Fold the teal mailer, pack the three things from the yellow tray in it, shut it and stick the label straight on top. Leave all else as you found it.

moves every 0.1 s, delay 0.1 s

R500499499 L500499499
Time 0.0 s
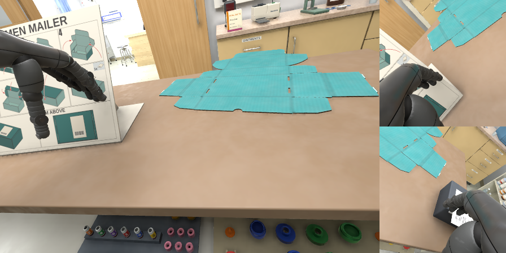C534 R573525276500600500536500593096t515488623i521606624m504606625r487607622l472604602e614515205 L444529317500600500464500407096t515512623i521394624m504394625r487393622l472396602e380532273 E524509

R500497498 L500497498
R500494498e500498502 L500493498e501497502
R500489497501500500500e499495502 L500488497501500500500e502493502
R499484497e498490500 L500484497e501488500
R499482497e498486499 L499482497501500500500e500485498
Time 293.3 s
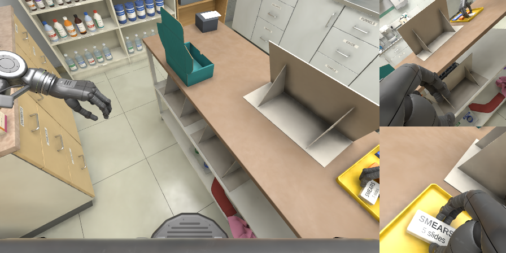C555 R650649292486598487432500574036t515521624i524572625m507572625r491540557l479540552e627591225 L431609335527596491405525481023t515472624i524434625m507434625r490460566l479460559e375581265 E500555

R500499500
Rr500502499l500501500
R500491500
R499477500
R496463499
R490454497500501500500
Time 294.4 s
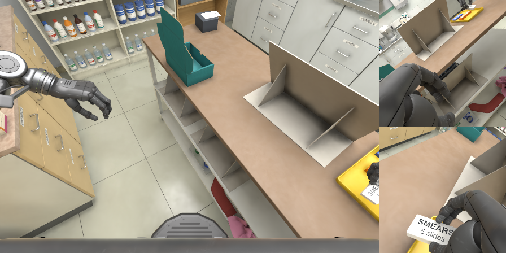C555 R635628287486598489436499576033t516523624i523568625m506573626r490543556l478542551e622592211 L431609335527596491405525481023t515472624i524434625m507434625r490460566l479460559e375581265 E500555

R442493511502505502500e484513488
R448494526502504502500
R454495538502504501500
R457495547502504501500
R458495553502504501500
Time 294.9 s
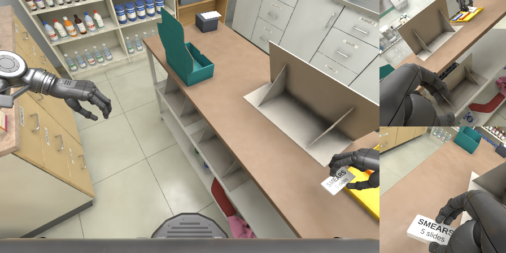C555 R607624294484599494442496581032t516523624i523568625m506573626r490543556l478542551e617598207 L431609335527596491405525481023t515472624i524434625m507434625r490460566l479460559e375581265 E500555

R459496556502504501500
R459496557502503501500
R459495558502503501500
R459495558502504501500e500505562
R468496545502504500500
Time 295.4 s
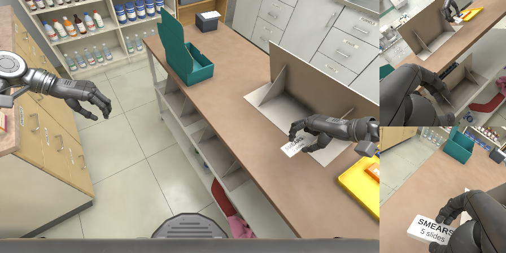C555 R584622322482598497447493584032t516523624i523568625m506573626r490543556l478542551e624596232 L431609335527596491405525481023t515472624i524434625m507434625r490460566l479460559e375581265 E500555

R484497523
Rt499511498
hold
R501500499
hold
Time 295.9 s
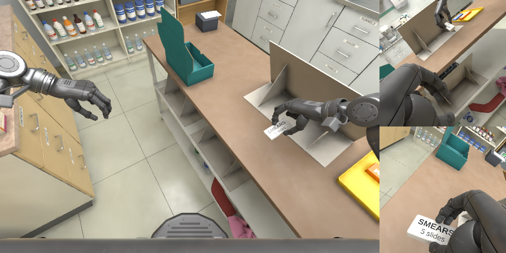C555 R576621333482598499450492586032t515523624i523568625m506573626r490543556l478542551e623599244 L431609335527596491405525481023t515472624i524434625m507434625r490460566l479460559e375581265 E500555

B506503503
B517507507
B529512512
B539517516
B548522520
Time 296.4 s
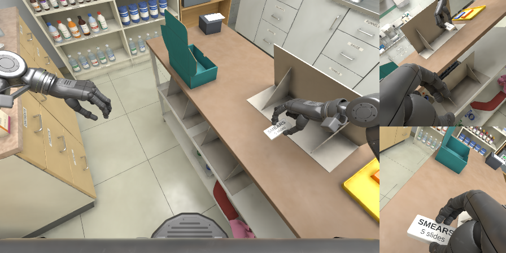C555 R576621335482598500450491586032t515523624i523568625m506573626r490543556l478542551e621599247 L431608336527596492405525481023t515472624i524434625m507434625r490460566l479460559e374581267 E500555

B554524523
B558526525
B559527525
B557526524
B552523523
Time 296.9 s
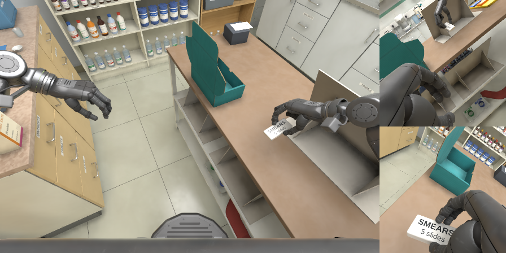C555 R576621334482598499450492586032t515523624i523568625m506573626r490543556l478542551e622599244 L431609335527596491405525481023t515472624i524434625m507434625r490460566l479460559e375581265 E500555

B547520520
B539517516
Rt498511498i500499500m500490496 B528512512
B516507507
hold
